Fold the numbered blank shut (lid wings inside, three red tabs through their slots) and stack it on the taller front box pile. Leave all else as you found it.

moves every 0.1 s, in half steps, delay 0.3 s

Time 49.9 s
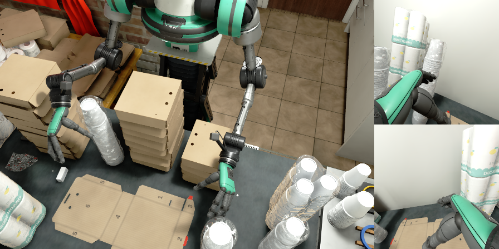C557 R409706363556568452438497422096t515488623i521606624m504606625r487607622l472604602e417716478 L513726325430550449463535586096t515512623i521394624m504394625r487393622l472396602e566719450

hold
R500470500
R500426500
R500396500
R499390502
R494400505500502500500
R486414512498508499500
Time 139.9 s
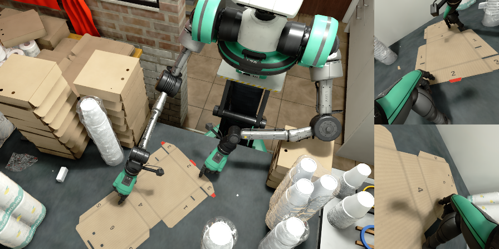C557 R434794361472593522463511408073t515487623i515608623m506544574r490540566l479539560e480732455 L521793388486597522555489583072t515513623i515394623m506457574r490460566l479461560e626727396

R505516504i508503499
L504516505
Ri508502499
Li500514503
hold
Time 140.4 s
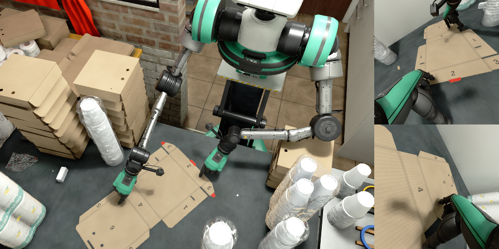C557 R434794361472593522463511408073t515487623i515608623m506544574r490540566l479539560e480732455 L521793388486597522555489583072t515513623i515394624m506457574r490460566l479461560e626727396

Le483484485
Le479466472
Le474458468
Li501513503e473458470
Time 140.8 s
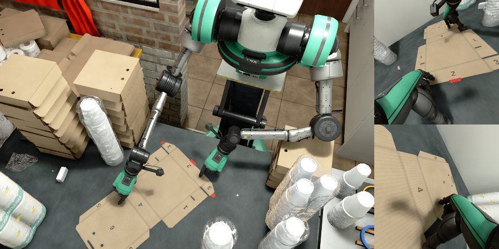C557 R434794361472593522463511408073t515487623i515608623m506544574r490540566l479539560e480732455 L521793388486597522555489583072t515513623i515395624m506457574r490460566l479461560e626725395

Le475468479
hold
Ri507503499
Li500513503
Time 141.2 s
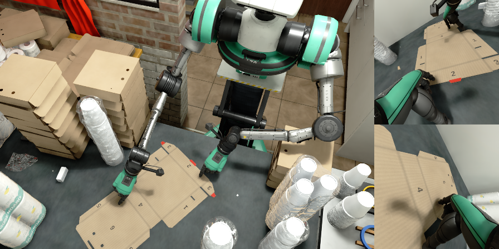C557 R434794361472593522463511408073t515487623i516608623m506544574r490540566l479539560e480732455 L521793388486597522555489583071t515513623i515396624m506457574r490460566l479461560e623717389

hold
hold
Ri506503499
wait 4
R510516503508496496500 L508518516
R523516499508494496500 L512518531506502495500
R531516498505492496500i506503499 L516516542506504495500
R534516498505490496500 L518516546
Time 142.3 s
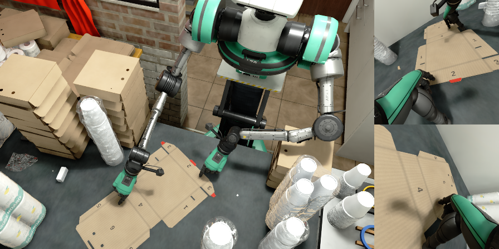C557 R435794361472593522464511407073t515487623i516608623m506544574r490540566l479539560e480732455 L521793388486597522555489583071t515513623i515396624m506457574r490460566l479461560e623717389

R534516498507490498500 L517516545506504495500
R534516498508490496500i505501500 L517516545506504495500
R536516499506490495500i505500500 L517516545506504495500
R537518500505490496500 L518516546506504495500
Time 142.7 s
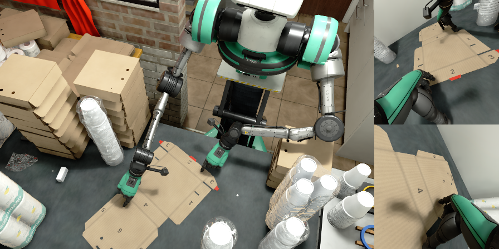C557 R440794359471593520469511405074t515487623i516610622m506544574r490540566l479539560e482733455 L524793396486596522556489582071t515513623i515397624m506457574r490460566l479461560e625719390

R539518501507490498500i505498501 L518518546506506495500
R540516502507490498500 L517516545
R542518504507490498500i505498501 L517516545508504493500
R542518504507490498500i505498501 L517516545508504493500
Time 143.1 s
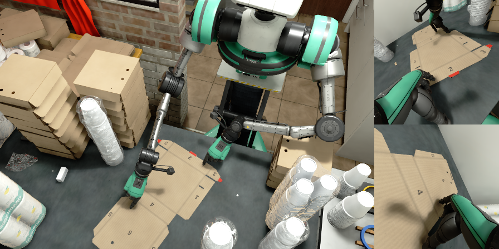C557 R447794357469593518475511404074t515487623i515610622m506544574r490540566l479539560e483735456 L526793403487596523559489580071t515513623i515397624m506457574r490460566l479461560e627721391

R542518504508490496500 L515516543505504494500
R542518504508492496500i506498501 L514516542505504494500
R542518504508492496500 L513516539506504495500
R544518505507490498500i507498501 L512516541506504495500
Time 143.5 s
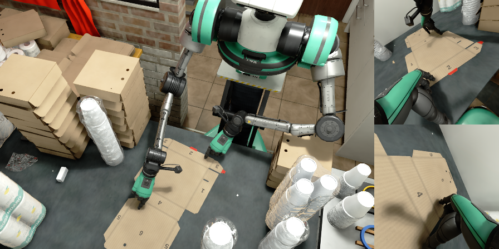C557 R455794357468593516481510402074t515487623i514609622m506544574r490540566l479539560e485737458 L529793411488597523560489579071t515513623i515397624m506457574r490460566l479461560e628723393

R544518505507490498500i507498501 L513516539506504495500
R544518505507490498500i507497501 L512516541506506495500i502511502
R535518506510492497500 L510516534
R520518507510494497500
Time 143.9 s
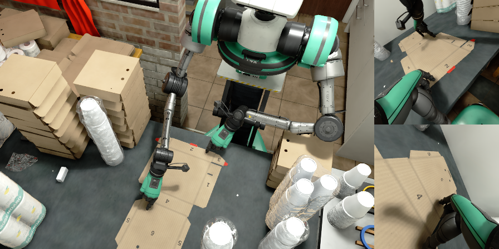C557 R463794356468594514487510401074t515487623i514609622m506544574r490540566l479539560e487739460 L530793418488597523562489578070t515513623i515398625m506457574r490460566l479461560e628725395

hold
hold
Ri508498501
Ri508498501
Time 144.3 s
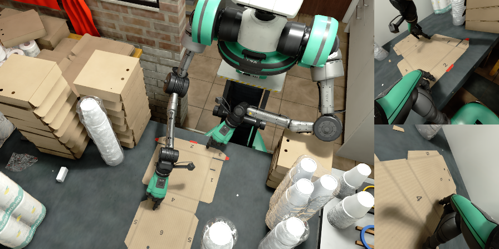C557 R467794356467594513490510401073t515487623i514608623m506544574r490540566l479539560e488739460 L531793421488596524563489577070t515513623i515399625m506457574r490460566l479461560e628726395

Ri508498501
Ri508498501
hold
hold
hold
Ri509498501
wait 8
Ri509499501
hold
hold
hold
hold
hold
Ri510498501
hold
hold
Li500510502
Ri509498501
Ri509498501
Ri509498501
Ri509498501
Ri509498501
hold
hold
Li501510502
hold
hold
hold
Ri508498501
hold
Li502510502
hold
Li502510503
hold
hold
hold
hold
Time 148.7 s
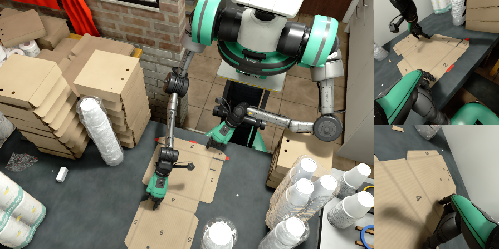C557 R466794356467594513490510401073t515487623i515608623m506544574r490540566l479539560e488739460 L531793421488596524563489577070t515513623i516399625m506457574r490460566l479461560e628726395

hold
Ri508499501 Li501509502
hold
hold
hold
Ri508498501
hold
hold
Ri508498501
Ri508498501
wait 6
Li500509502
hold
hold
L505516506
R505516506
R507506508507498498500 L505514506i501510502
R507492510505498496500i507498501
R506478512 L505512506
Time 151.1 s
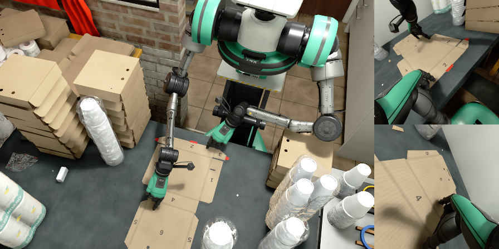C557 R466794356468594513490510401073t515487623i515608623m506544574r490540566l479539560e488739460 L531793422488596524563489577070t515513623i515399625m506457574r490460566l479461560e629726395

R504468511502502497500t500502501i497499501 L505510506
R507462510498510493500i494501499 L505508506
R509466514494520491500t500504501i494499500
R513474519491526488500 L505506506502500497500
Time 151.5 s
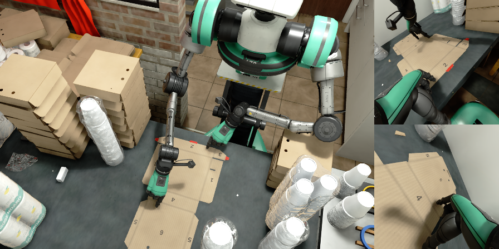C557 R468790358469594514490512401070t515488623i521603625m506544574r490540566l479539560e487740462 L531793421489596524563488577070t515513623i516399625m506457574r490460566l479461560e629726395

R518484523488530486500t500503501i499495501 L504504505
R519490524487530488500t500507502i500491502m500500499r500500499l500500499 L505502504
R519494524487532488500t500505500i500497500m501500500r501500500l501500500 L503498502
R519496524488532486500i500498500m501500500 L502494501i499503500
